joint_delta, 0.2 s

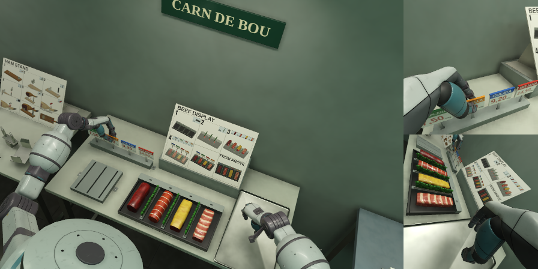R joints 110 69 -109 113 75 -38 -2, 664 -303 155, 13 -12 -98, 67 74 0, 58, tips 21 19 153, 30 98 155, 6 97 155. L joints 47 46 -8 73 72 -64 1, 802 516 121, 7 -45 -89, -100 -5 -6, 1, tips 21 -45 154, 30 -66 155, 6 -66 155. Torso joints 523. Base. Camera -109 -258 1492, 63 20 -75, 41 -90 11

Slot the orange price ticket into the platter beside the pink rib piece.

R500500500500500500500499t500500500m500500500 L502502500504500496505499t500492497i500508498m500502498 B500500500
